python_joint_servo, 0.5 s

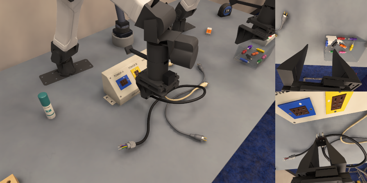R joints 24 22 92 61 92 14, 375 -157 57, 9 0 -100, -16 99 -1, 25. L joints 0 26 74 81 89 -1, 399 296 113, -2 -2 -100, 2 100 -2, 75. Camera 727 -456 513, -57 43 -70, 59 81 2
right.servo_j([0.414, 0.387, 1.604, 1.064, 1.608, 0.250])
right.gripper.move(0.025)
left.servo_j([0.006, 0.458, 1.296, 1.412, 1.553, -0.019])
left.gripper.move(0.075)

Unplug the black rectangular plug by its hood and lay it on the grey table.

right.servo_j([0.411, 0.516, 1.580, 1.052, 1.598, 0.252])
right.gripper.move(0.015)
